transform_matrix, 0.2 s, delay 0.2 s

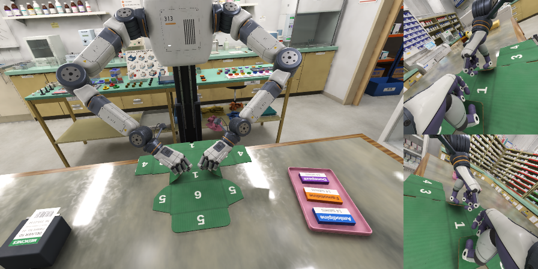R 464 -54 33, 0 27 -96, 57 79 22, 14, tips 16 26 105, 17 68 106, 7 44 69, -10 41 61, -21 40 55. L 465 47 32, 0 -28 -96, -57 79 -23, 13, tips 16 -27 105, 17 -68 106, 6 -43 69, -10 -41 61, -21 -40 55. Base. Camera 1041 -15 569, -84 7 -53, 12 99 -5
right matrix: -0.820 0.572 -0.003 0.464 0.550 0.790 0.272 -0.054 0.158 0.222 -0.962 0.033; gripper: 0.014; thumb: 0.016 0.026 0.105; index: 0.017 0.068 0.106; middle: 0.007 0.044 0.069; ring: -0.010 0.041 0.061; little: -0.021 0.040 0.055
left matrix: -0.819 -0.574 -0.002 0.465 -0.551 0.787 -0.278 0.047 0.162 -0.227 -0.960 0.032; gripper: 0.013; thumb: 0.016 -0.027 0.105; index: 0.017 -0.068 0.106; middle: 0.006 -0.043 0.069; ring: -0.010 -0.041 0.061; little: -0.021 -0.040 0.055
base: 0.000 0.000 0.000

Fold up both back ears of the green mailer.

right matrix: -0.821 0.571 0.000 0.466 0.552 0.794 0.254 -0.046 0.145 0.209 -0.967 0.018; gripper: 0.006; thumb: 0.018 0.033 0.104; index: 0.019 0.061 0.105; ring: -0.010 0.041 0.062; little: -0.021 0.040 0.056
left matrix: -0.817 -0.577 0.002 0.467 -0.557 0.788 -0.261 0.040 0.149 -0.215 -0.965 0.018; gripper: 0.005; thumb: 0.018 -0.034 0.104; index: 0.019 -0.062 0.105; little: -0.021 -0.040 0.056
